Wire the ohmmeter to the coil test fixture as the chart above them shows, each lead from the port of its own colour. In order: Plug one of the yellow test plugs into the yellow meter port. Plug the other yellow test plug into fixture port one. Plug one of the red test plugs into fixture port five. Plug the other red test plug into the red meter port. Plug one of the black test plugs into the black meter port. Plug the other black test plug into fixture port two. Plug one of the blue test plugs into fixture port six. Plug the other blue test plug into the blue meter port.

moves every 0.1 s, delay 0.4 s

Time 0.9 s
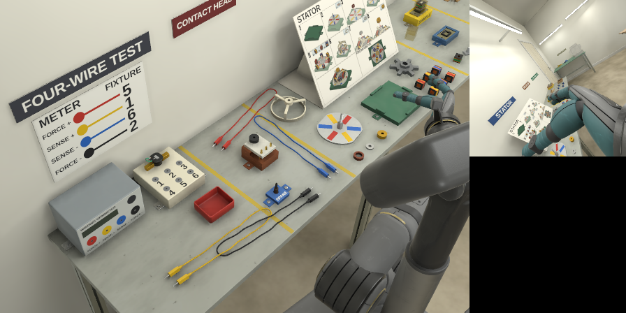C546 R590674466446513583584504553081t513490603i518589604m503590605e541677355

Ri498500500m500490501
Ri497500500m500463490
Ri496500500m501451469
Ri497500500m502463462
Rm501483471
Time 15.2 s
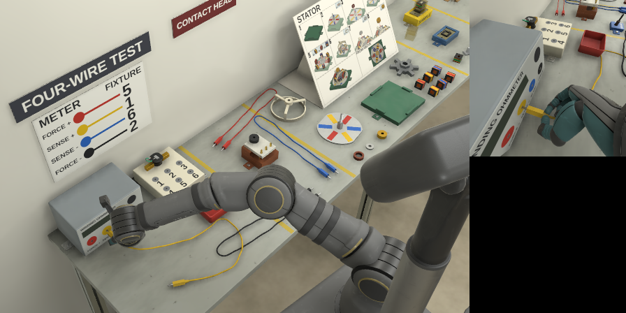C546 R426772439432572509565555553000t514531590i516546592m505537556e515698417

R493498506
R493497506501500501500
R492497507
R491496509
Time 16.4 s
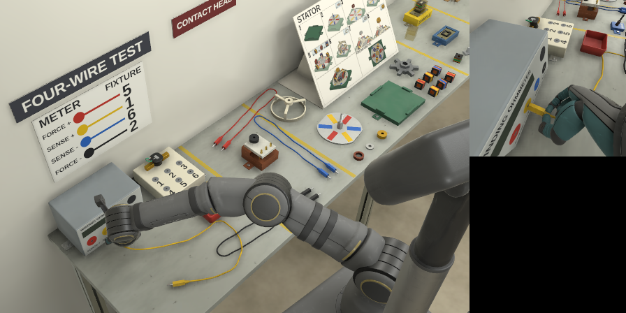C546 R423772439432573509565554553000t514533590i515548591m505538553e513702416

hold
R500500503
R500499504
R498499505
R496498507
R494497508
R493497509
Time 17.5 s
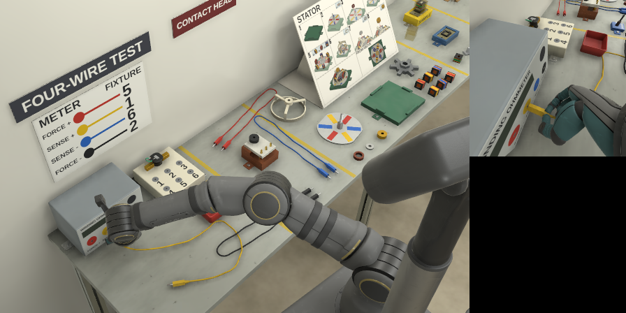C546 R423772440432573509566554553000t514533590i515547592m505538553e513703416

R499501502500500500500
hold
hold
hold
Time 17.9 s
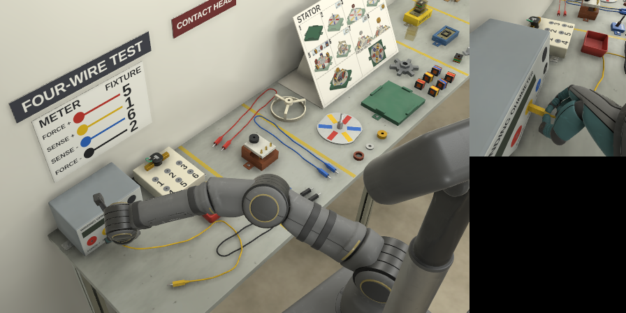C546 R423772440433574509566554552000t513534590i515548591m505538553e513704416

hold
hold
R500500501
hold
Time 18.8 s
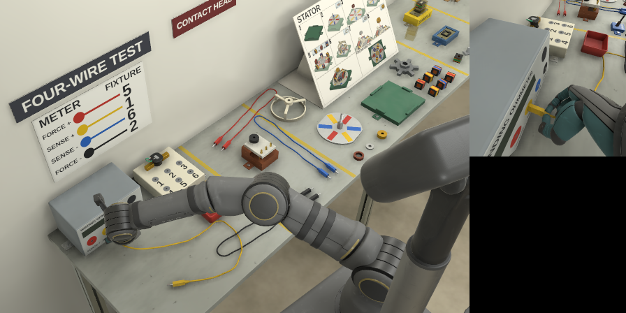C546 R423773440433574509566554552000t514533590i515547592m505538553e513703416

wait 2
Rt503512493i503486492
Rt502506496i502492495m500499502
Rt501497500i500501499m500500505
Rt501492501i499507500m500498507
R500499501t500492501i498508500m500499507
Rt501492501
Rt500497500i499502500
hold
Rt500501500i500499500
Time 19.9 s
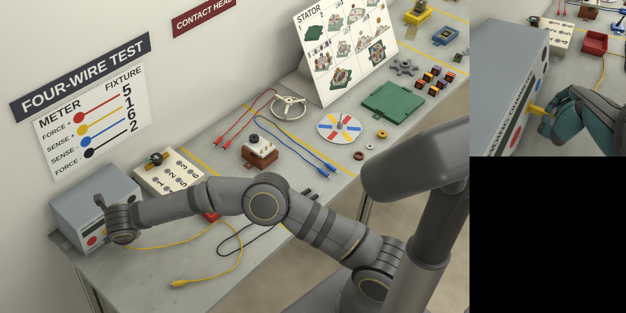C546 R423773440433574509566554552000t514531589i516549591m505537558e513703416

hold
R501498500
R503496500
R506491499
R511483497
R517472495
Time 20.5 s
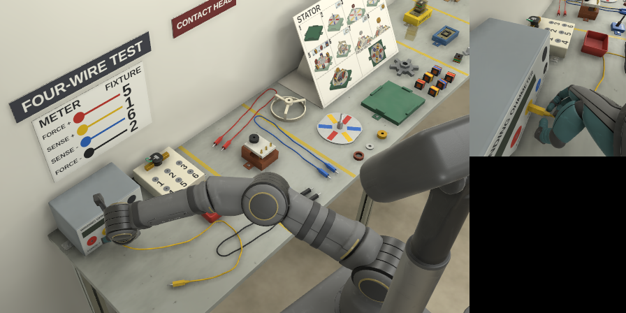C546 R423773440433574509566554552008t515525590i515554591m505536562e513703416

R523461492
R527452490
R529443488
R527439487
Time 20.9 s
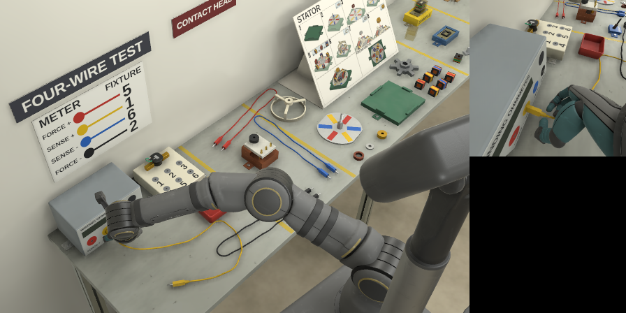C546 R425769440433574509566554552008t515525590i515554591m505536562e515700417

R523439488
R518444490
R512453493
R507465495
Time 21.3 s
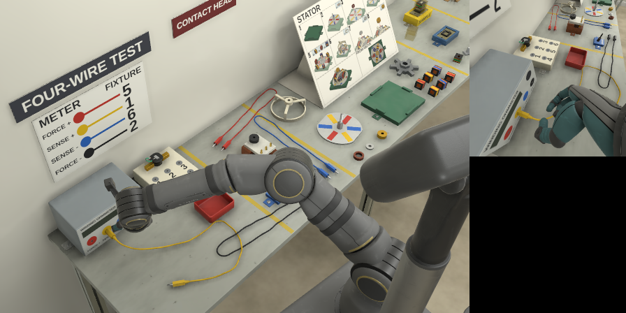C546 R434753436432573509566554552008t515525590i515554591m505536562e523687417

R503478498
R501488499
hold
hold
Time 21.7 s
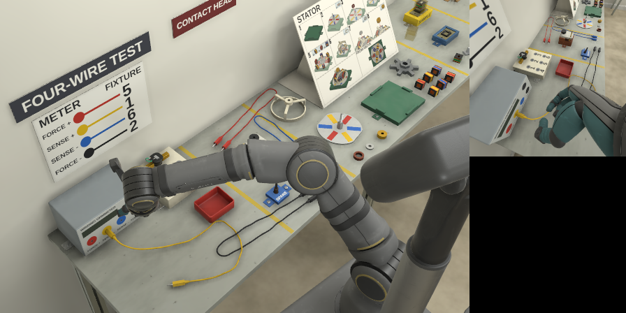C546 R439735433433573509566554552008t515525590i515554591m505536562e532677414

R501499501
hold
hold
hold
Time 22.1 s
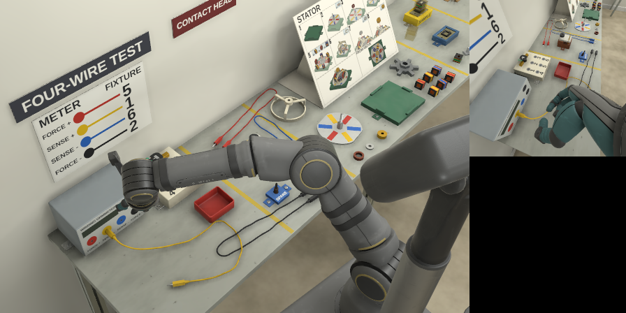C546 R440731432433574509566554552008t515525590i515554591m505536562e533675413

B501496501
B504487504
B508475507
B511463510
B514454513
B516447515
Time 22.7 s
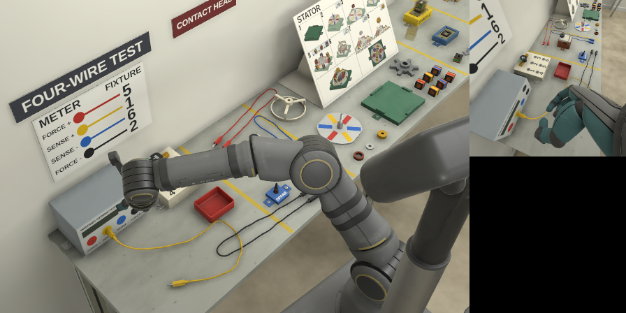C546 R440731432433574509566554553008t515525590i515554591m505536562e533675413

B518441517
B519438518
B519438518
B519440517
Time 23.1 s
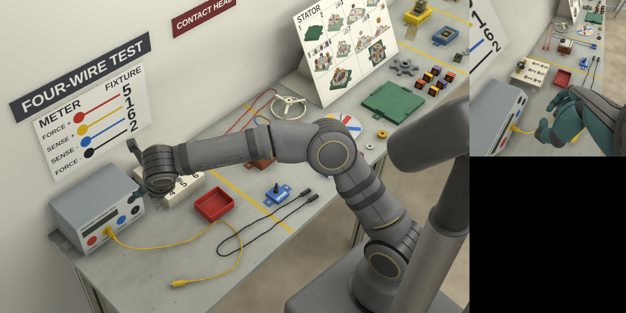C546 R449731442433574507564554555008t515525590i515554591m505536562e541675424

B517445516
B515452514
B512460511
B509470508
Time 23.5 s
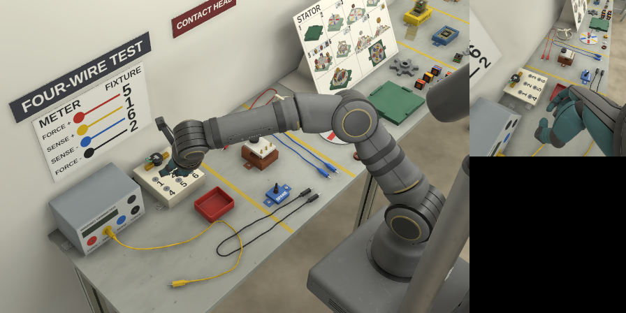C546 R461731458432574503561554558008t515525590i515554591m505536562e554675445

B505482505
hold
hold
hold
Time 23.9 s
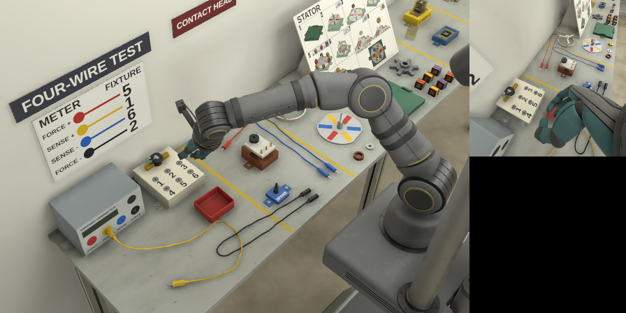C546 R470731471432574500559554560008t515525590i515554591m505536562e564675462

hold
hold
hold
R499500494501500501500
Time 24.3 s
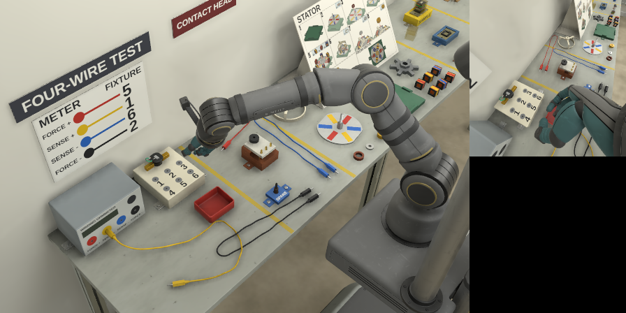C546 R471731472432574500559554561008t515525590i515554591m505536562e566675466

R497501485502500503500
R494503472506501511500
R490505462511501519500
R487508453513499526500
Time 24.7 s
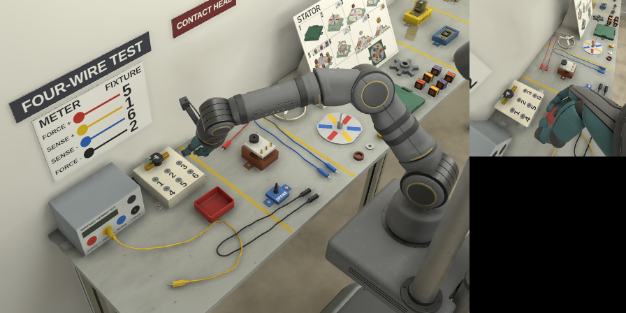C546 R471731472432574500559554561008t515525590i515554591m505536562e566675465

R485509449513496530500
R484510449511492531500
R483510449509489531500
R483511451506486530500
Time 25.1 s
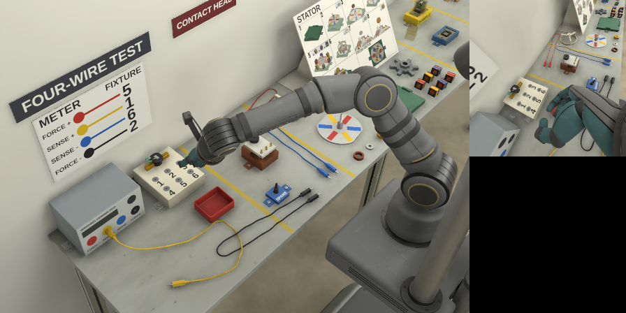C546 R468732463423563507552556565008t515525590i515554591m505536562e566674462

R483512453504482529500
R485512456502479526500
R486512459500476522500
R487511462498474518500
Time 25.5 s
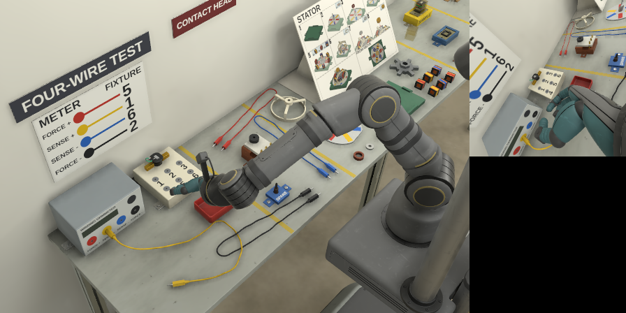C546 R462734445405532505524560576008t515525590i515554591m505536562e565673453

R487511465497473515500
R488510468497471511500
R490510472497470507500
R492510474498469502500
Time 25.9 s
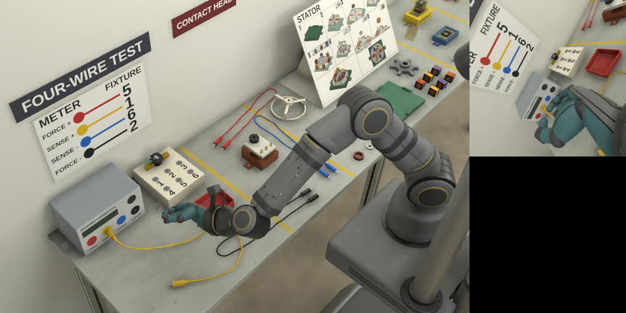C546 R456738430402503482488560579008t515525590i515554591m505536562e561676448

R493509477498468498500
R494509480499468493500
R496509483501468489500
R498509487504470484500
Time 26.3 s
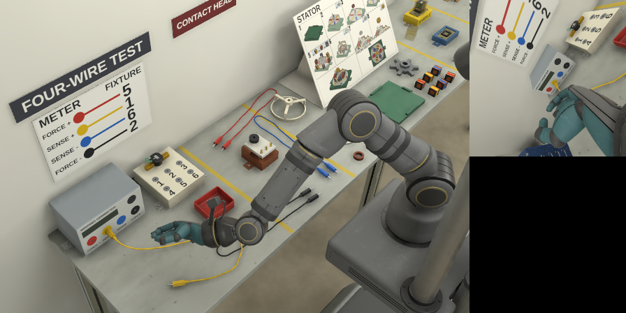C546 R452742416415491447453560565008t515525590i515554591m505536562e556681452

R500509491507472481500
R502508496511476479500
R505508499514480477500
R508509501519483476500
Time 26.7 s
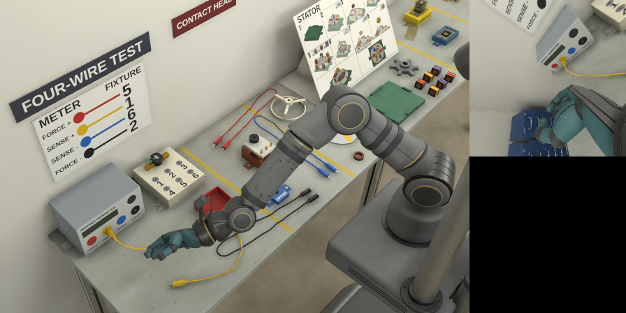C546 R452746407439499420440566545008t515525590i515554591m505536562e554686463

R512510501523487474500
R517513505529492474500
R521514508535497476500
R525516512540502482500
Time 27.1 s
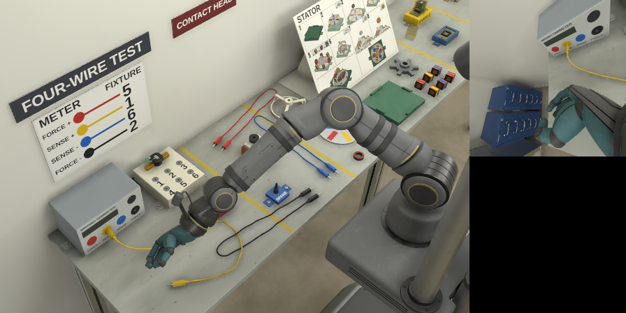C546 R454750405464525410448575541008t515525590i515554591m505536562e552691468

R526518514543507488500e504488451
R527520517544511497500e509487452
R527523518544512504500
R524525516539511511500
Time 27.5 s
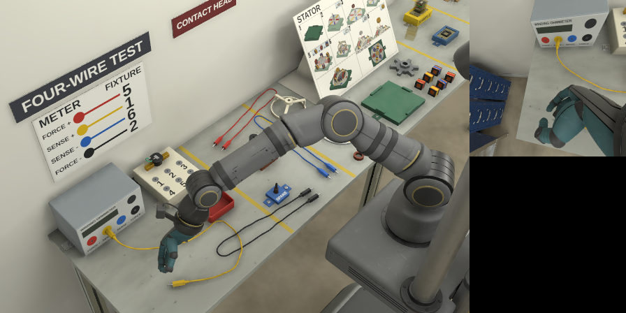C546 R459756407481558421463570561008t515525590i515554591m505536562e551689458

R519525513532509514500
R513522508523507514500
R508519505516505512500
R504514502510503508500
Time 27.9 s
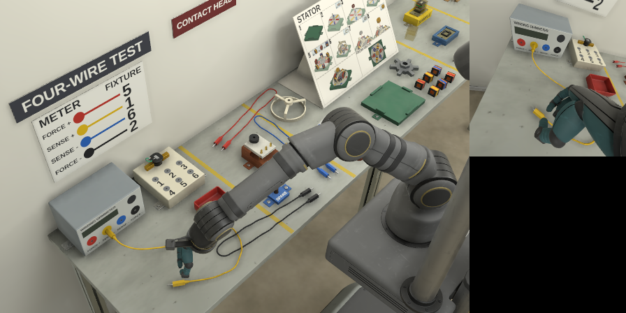C546 R468765414477589461475533591008t515525590i515554591m505536562e553685442

R502509502
R501504501
hold
hold
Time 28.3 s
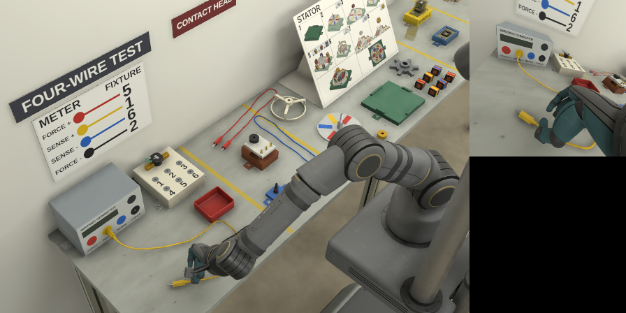C546 R472773417460591489480503598008t515525590i515554591m505536562e555686428

hold
R500500501500500500500
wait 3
R499505500
R497510499
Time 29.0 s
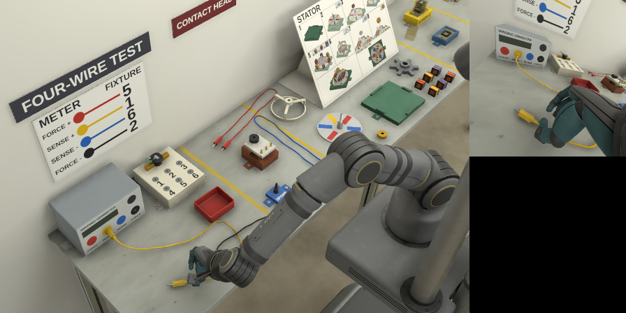C546 R472774417459591491480500598008t515525590i515554591m505536562e555687427

R493517498500501501500
R491519498
R493517498
R495511499
R498505500
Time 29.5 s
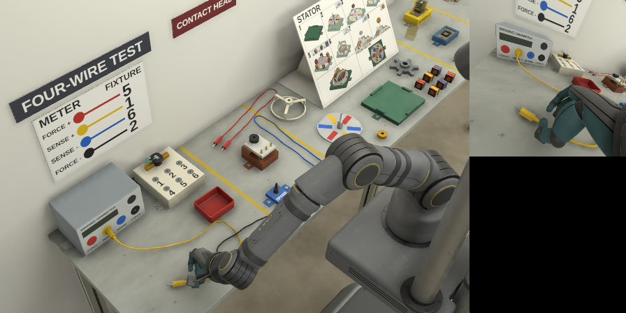C546 R471776417459591491480500598008t515525590i515554591m505536562e554688427

hold
hold
Rt500502500i500497500
Rt500504500i501495500
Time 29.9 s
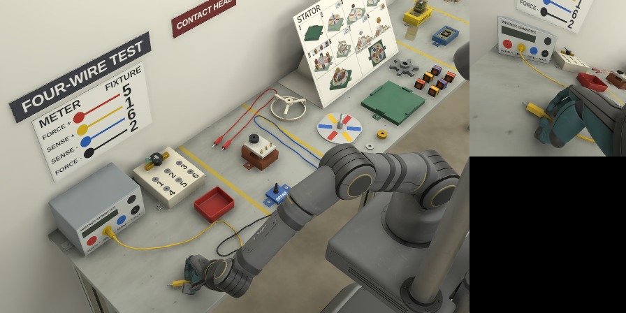C546 R469781416458590492481500598008t515525590i515554591m505536562e552693425

hold
Ri501495500
Rt500502500i500495500
Rt500502500i500495500
Rt500498500i500497500
Rt500501499i500499499
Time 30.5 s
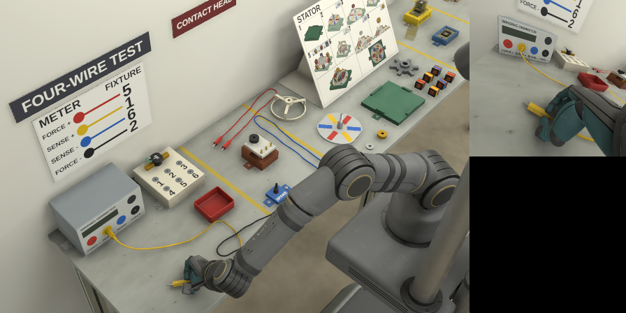C546 R469782416458590492481500598003t515528590i515550592m505536562e552694425

Rt500503498i501497498m500500498
Rt500504498m500500497
Rt500504499
Rt500502500m500500497
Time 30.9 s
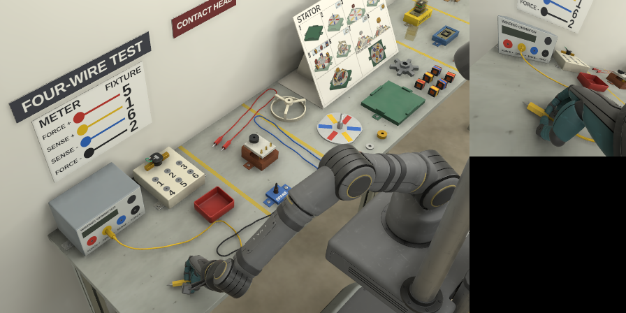C546 R469781416458590492481500598000t515528591i516546592m505536562e552694425

hold
R500497501
R500494501
R500487501
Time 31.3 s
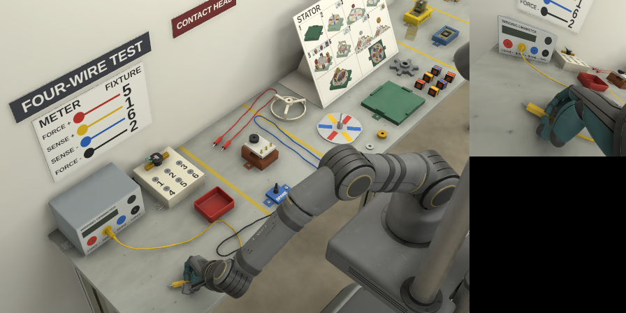C546 R469782416458590492481500598000t515529590i516545591m505536559e551694425

R501480501
R501472500
R501467500
R500469501
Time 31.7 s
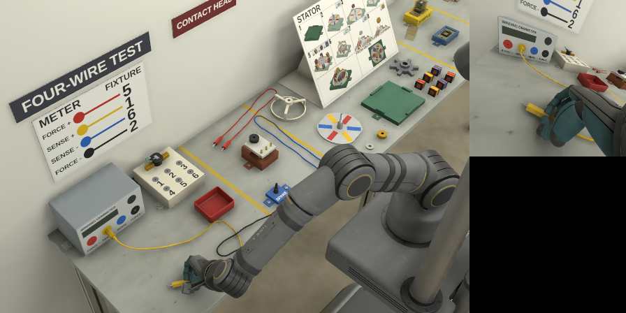C546 R469781416458590492481500598000t515529590i516545591m505536557e552693425

R500475501
R500485501
hold
hold
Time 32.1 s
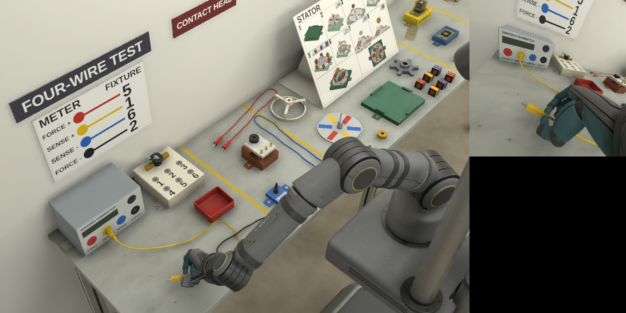C546 R469773416458590492481500598000t515529590i516545591m505536557e554689427

hold
hold
R500492504
R499482508502498499500
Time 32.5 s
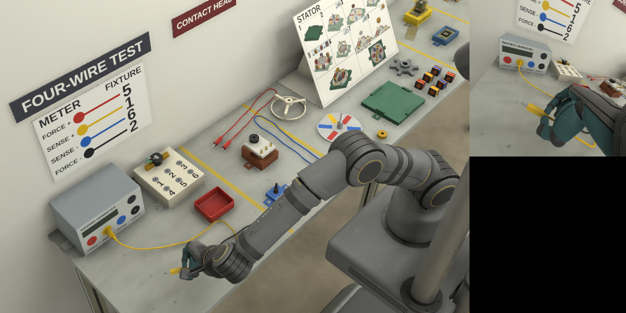C546 R469767416458590492481500598000t515529590i516545591m505536557e556686428

R499465516509493495500
R499453523517487490500
R500447529524482486500
R500448534529478483500
R498455538532476482500
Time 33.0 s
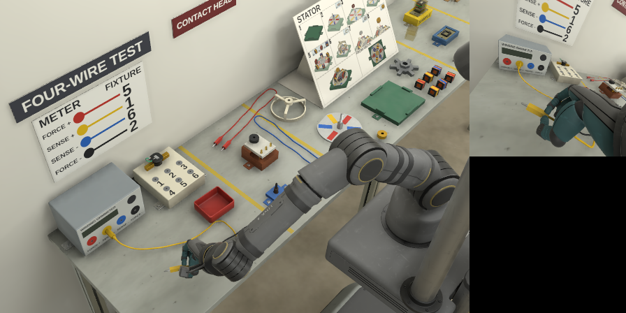C546 R469765417458590492480500598000t515529590i516545591m505536557e556685428

R495463541533475482500t500503499i500497499m500501499
R491472545533475482500
R487480550534475482500t500504498i500496498m500501498
R482488554534476481500t501505498m500500498
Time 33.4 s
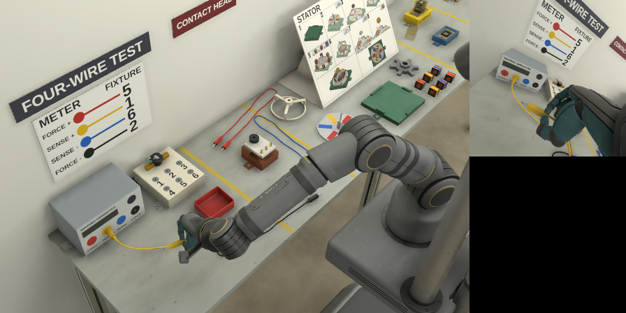C546 R469747427473596511458478588000t515529590i516545591m505536557e561678432

R477496558534476481500i501496498m500500498
R473505563533475481500m500500498
R470511566532475482500e484513518
R468519568532475482500e479519519
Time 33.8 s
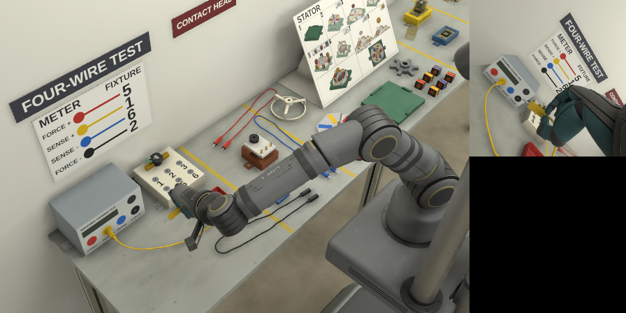C546 R466738441484591538432462563000t515529590i516545592m506537556e562676435

R466526567531476483500
R468533562528478484500
R473537553525481486500
R480536539519485489500
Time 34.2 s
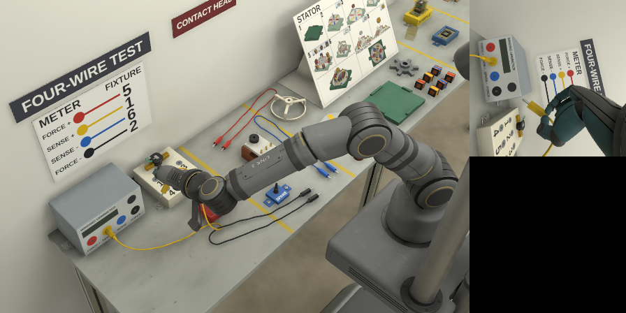C546 R456738465487571570409463520000t515530590i516545592m506537554e557681441

R487532525514488492500
R494523513508493495500
R498514506504496498500t500504498
Rt500502499i500497499m500500501
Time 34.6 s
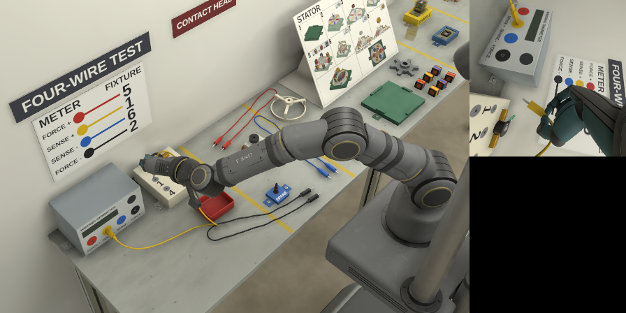C546 R447747484480550584403477491000t515530590i516545592m506537554e550688445

R500502501501499500500m500500502
hold
Rm500500502
hold
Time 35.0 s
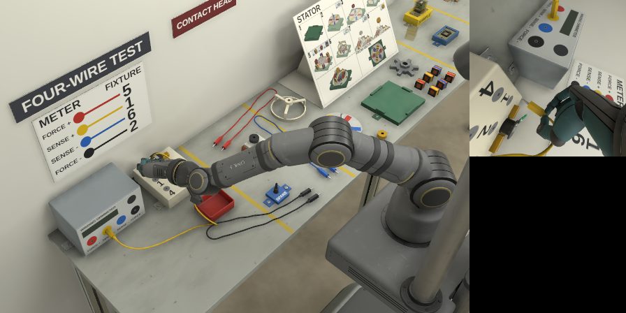C546 R443755490475541588403487478000t515530590i516545592m506537554e546695447

hold
R501500500502500498500
R501501500505500497500
R501502500507500496500
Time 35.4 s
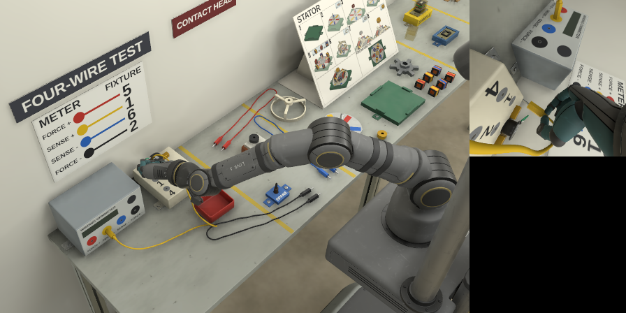C546 R443756490474540588403487477000t515530590i516545592m506537556e546696447

R501503500508500495500
R501503500509500495500
R501503500508500495500
R501504500506500496500
R501505500
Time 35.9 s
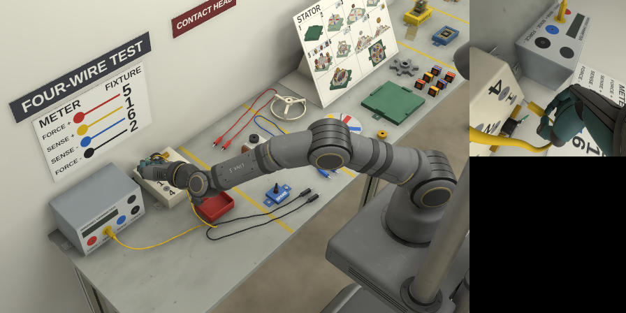C546 R443756490475536590403492477000t515530590i516545592m506537556e546697446

R501506501
R501506501
R501505501
R501504501
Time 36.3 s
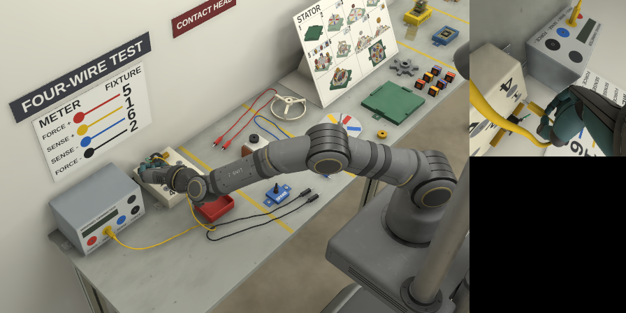C546 R443758490477529593403499476000t515530590i516545592m506537556e545699445

hold
hold
hold
R501500501498500500500
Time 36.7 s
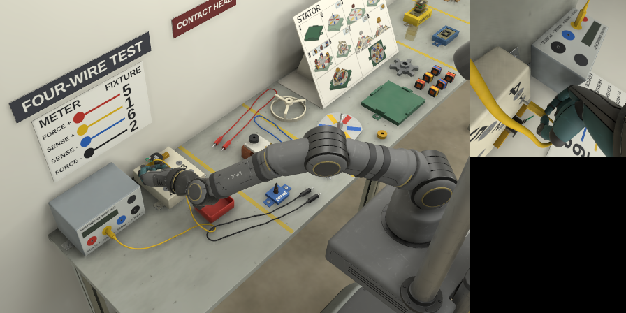C546 R443759490477529593403500476000t515530590i516545592m506537556e544700445

R501499501497500500500
R501499501495500499500
R500499501494500499500
R500499501493500498500
R500499501493500498500
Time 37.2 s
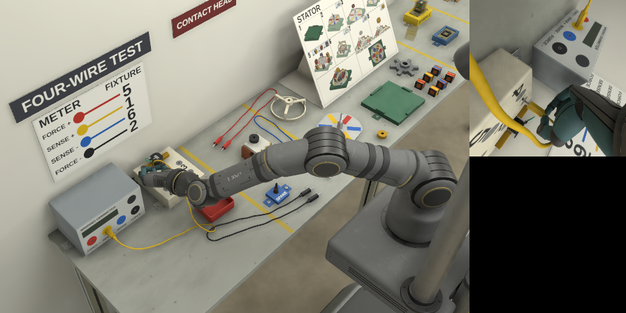C546 R443760490477529593403500476000t515530590i516545592m506537556e544700445

R501499501494500498500
R501499501495500499500
hold
R500499500498500500500
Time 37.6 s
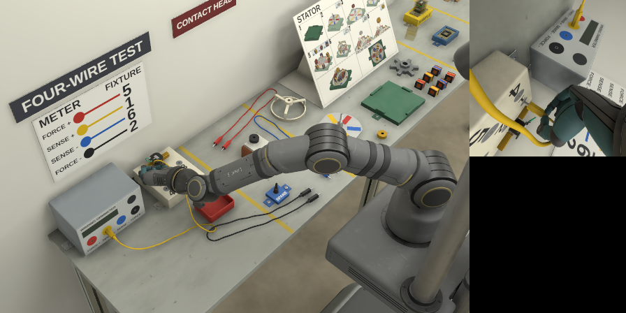C546 R443760490478536591403500476000t515530590i516545592m506537556e545698446

hold
hold
R501500501
hold
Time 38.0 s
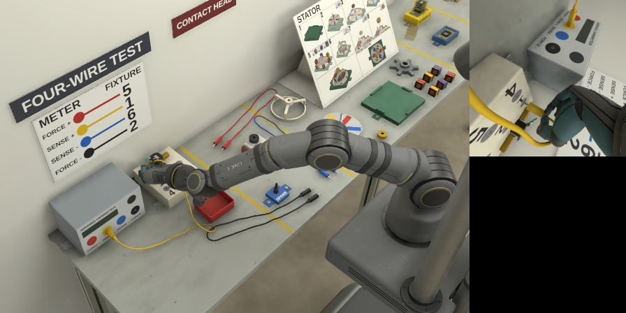C546 R443760490478541588403500476000t515530590i516545592m506537556e545697447

hold
hold
R501501501t500505498i501495497
R501503501t501507497i502493496m500500499
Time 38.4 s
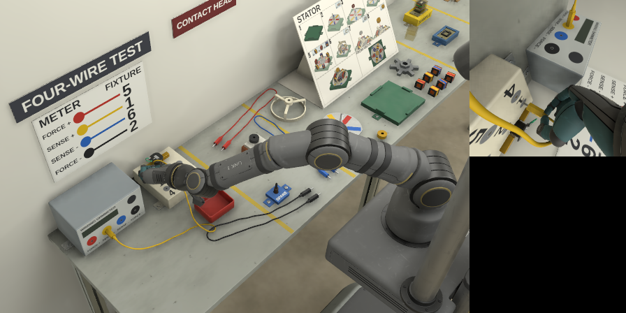C546 R443760490478542588403500476000t515530590i516545592m506537556e545697447

R502505501m500500498
R502506501t501507497
R503507501t500509496i499491494m500500498
R504509501t500510495i499490493
R504510501t500512494i499489492
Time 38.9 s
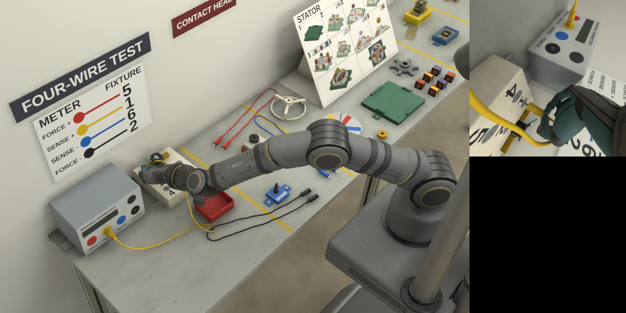C546 R443761490478542588403499476000t515530590i517545592m506537556e545697447

R504511501t501513493i501487491
R504512501i502486490m500501499
R504513500t502513493
R504514500
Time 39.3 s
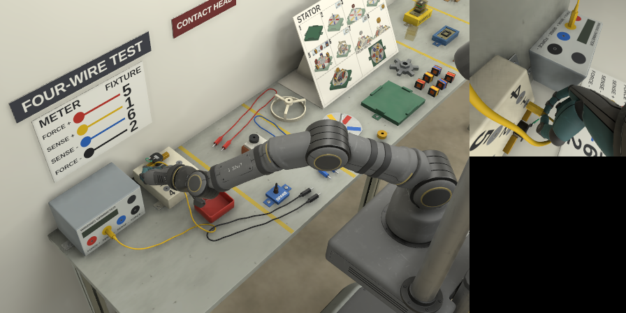C546 R444762490478541588403499477000t515531590i517545592m506537554e545698447

R504516500
R503518501
R503519501
R503519501
